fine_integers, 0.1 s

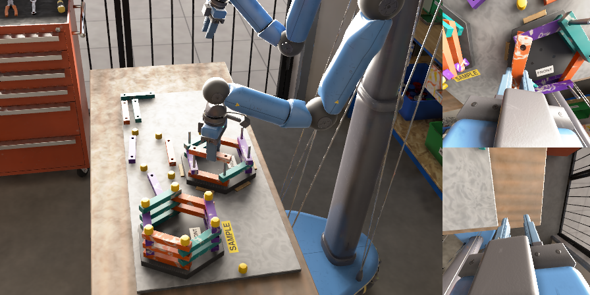R 398 -438 1114, 24 -16 -96, 15 -97 20, 32. L 487 177 1019, 0 0 -100, -50 -87 0, 21. Base. Camera 743 1385 2020, -18 -76 -62, -98 19 4
39766,-43830,111372,29293,2586,3313,3193,48713,17666,101884,30330,-8080,72,2093,0,0,0

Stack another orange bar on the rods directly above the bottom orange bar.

39729,-43812,111396,29291,2585,3318,3193,48643,17674,101694,30333,-8079,54,0,-15,21,3
